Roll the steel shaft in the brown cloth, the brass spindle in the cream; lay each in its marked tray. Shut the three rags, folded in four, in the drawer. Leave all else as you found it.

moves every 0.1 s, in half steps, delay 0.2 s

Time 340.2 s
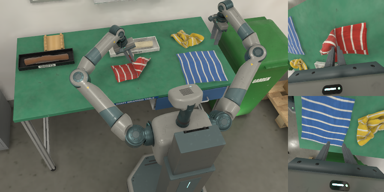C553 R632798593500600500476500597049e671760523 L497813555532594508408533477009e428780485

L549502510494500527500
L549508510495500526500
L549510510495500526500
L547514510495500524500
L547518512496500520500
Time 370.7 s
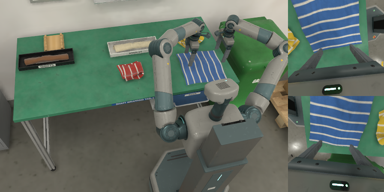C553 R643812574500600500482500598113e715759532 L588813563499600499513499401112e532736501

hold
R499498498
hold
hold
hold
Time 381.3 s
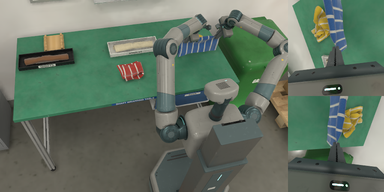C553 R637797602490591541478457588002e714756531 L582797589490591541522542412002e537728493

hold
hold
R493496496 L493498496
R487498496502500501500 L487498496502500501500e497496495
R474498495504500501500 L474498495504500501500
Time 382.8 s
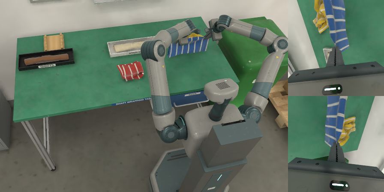C553 R618798600488586550480448583002e705753534 L564798587488586550521552417002e522726486

R434504491513500504500 L432504490513500504500e427522487
R436510492515500505500 L436510492515500505500e432520484
R440516491518500503500 L440518493517500505500e433524487
R446526491522500504500 L448526493522500504500e438526490
R455532489524500505500 L455534489522500504500e446522491
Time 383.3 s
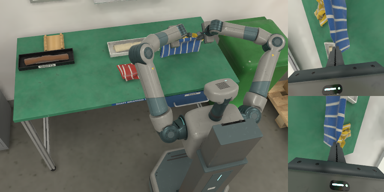C553 R605799599486581557481441578002e697750536 L551799586486581557519559422002e508729483

R467538484521500506500 L468538482520500504500e459518490
R478540475517498505500 L481540473515500505500e461522497
R491542466 L494542465512500503500e463528504
R500542458 L502542459e469526507
R507544454502500501500 L507542454e479518506
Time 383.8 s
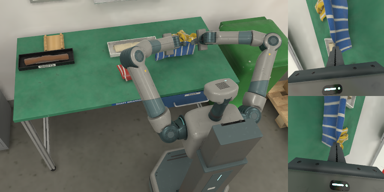C553 R597806596483572568483430569002e692751538 L543806583484572567517569430002e497732480

R510544451 L510542451e489510503
R513542448 L511542449e495504503
R513542448 L511542447e498504501
R513540448e502502501 L513542448e499502504
R513542448 L514542446e501504504
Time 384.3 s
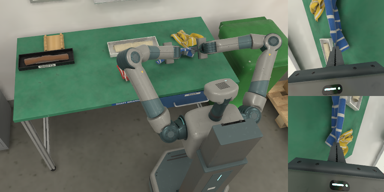C553 R599815588483570569483429568002e694752538 L545815574483571569517571431002e493735480

R514540446 L514540446e502504507
R514540446 L512540445e502504507
R514540446 L512538445e504504509
R514538446 L514538446e505504510
R514536444 L514536444e507504512
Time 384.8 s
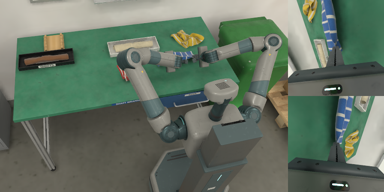C553 R601823578483570569483429568002e694752538 L547823564483571569517571431002e493736480

R512534443 L514534444e509504513
R511530447 L513530448e509502513
R512526453 L512528453e509502513
R509520463 L509520463
R508514473 L506514473
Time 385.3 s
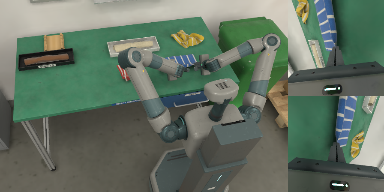C553 R604830567483570569483429568002e693753539 L550830554483571569517571431002e495736482

L503508482
hold
R499500496 L501500496
hold
hold
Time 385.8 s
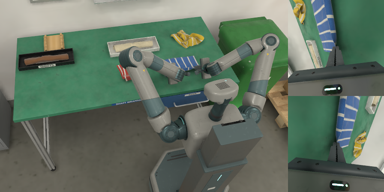C553 R605833563483571569483429568002e692753540 L551833550483571569517571431002e496736483

hold
R501498498
hold
hold
R502498499
L502500499
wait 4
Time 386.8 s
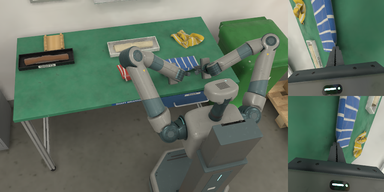C553 R605833563483571569483429568002e692753540 L551833550483571569517571431002e496736483

R501498498500500500510 L500498500500500500510
R500496500500500500507 L500496500500500500507
R500496500 L499494502
R499494502498500499505 L499494504498500499505
R499492504 L499492504
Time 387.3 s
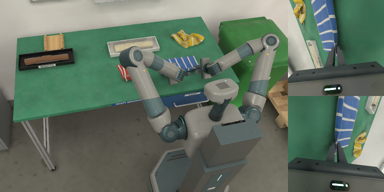C553 R605832563483571569483429568009e692753540 L551833550483571568517571431009e496736484

R499492504498500499504 L497492503498500499504
R499490502496500499500 L498490501496500499500
R501488498494500498500 L501488498494500498500
R503484490490502497500 L503484488490500497500
R504480480487500496500 L506480481487500496500
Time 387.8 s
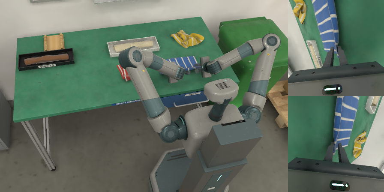C553 R605831564483572567482431570017e693753539 L551831551483572567517569430017e495736482

R505476474483500495500 L505476474483500495500e494482469
R506474473480500496500 L506474473481500494500
R505476474482500497500 L507476475483500495500
R504482478486500498500 L506480481487500496500
R502488486 L504488487
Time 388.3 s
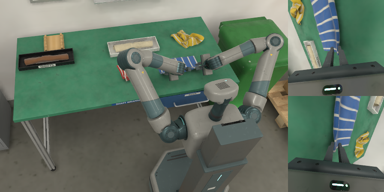C553 R606827561485579560481438576017e695750537 L552828547485579560519562424017e494733478

hold
R501496496498500499500 L501496496498500499500
hold
L501498498
hold
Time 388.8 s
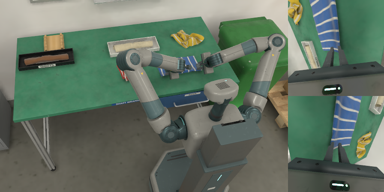C553 R606826559486582556480442579017e697749535 L552826546486582556520557421017e493732475

R499498498500500500503 L499498498
R498492499499498498500 L493494496498500499500
R496486501495494494505e499494496 L485486495494500498505
R493476504488488490500e500492494 L470472495487500496500
R488464507483482487507 L456458493480500496504
R483452509478474481500 L442444491474500495500
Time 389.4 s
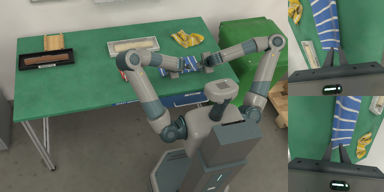C553 R606825559486582555479443580025e696749535 L551825545487582555520557420022e492732474

R478444510473470478507 L432436489471500493500
R476444510473464478500 L427434487469500493500
R474450509473462478504 L423438486469500491503e451526467
R472460509478458481500 L423448486473500492500
R470472510482456482500 L425458484477500493500
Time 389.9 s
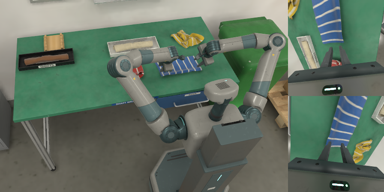C553 R602816561489592538457461582043e694748535 L539814544490592539522540411029e480737465

R466484509486454483500 L425470484480500496500
R464496508489452486505 L428480483484500497500
R462502508491450489500e460520524 L426486482486500498500
R462504508493448490503 L428488483488500499500e471524479
R463504506493448490500 L428488483488500499500e473522479
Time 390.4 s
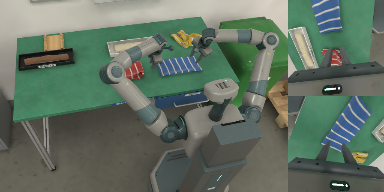C553 R597812563491596525433476570048e687749539 L526807541494596526523526406029e473741461

R463504506493448490503 L428486483488500499500e476520483
R464504508490450491500 L427488485488500499500e475522486
R464504508490450491500 L427488485486500498500e477522487
R464504508491450489500 L427488485486500498500e480520490
R465504506493448490505 L428488483486500498500
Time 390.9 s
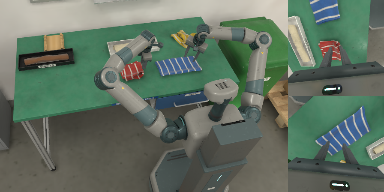C553 R589813565491598517411485544054e679753543 L511805539496598518524518405029e467746456

R465504506493448490500 L428486483488500499500
R467504507492448491503 L428488483488500499500
R467504507491450489500 L430488484488500499500
R467504507493450490500 L430488484488500499500
R469504507492454491500 L434488485488500499500e492510498
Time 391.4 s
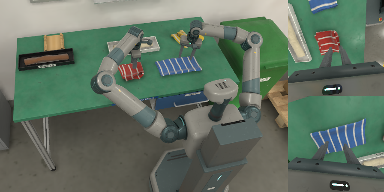C553 R582814567494600508401493512062e669758547 L497803536498600509524509403029e463750453

R473502507494458492503 L442488485490500499500
R482500505495468494500 L457490490492500500500
R487500502497478495500 L471490492
R494500500499486498500 L483494495
hold
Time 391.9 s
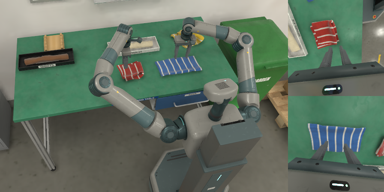C553 R576815568499600501402499481065e659761549 L484802533500600501524501403029e461752452

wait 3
R502498499
hold
R504498499
L504496499
hold
hold
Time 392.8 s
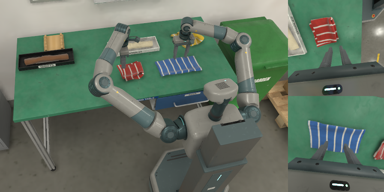C553 R575815569500600500403500475065e657762550 L482801533500600500524500403029e461752452

hold
R502498499
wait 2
R504508495500500500504
R503522490500500500513
R505546485
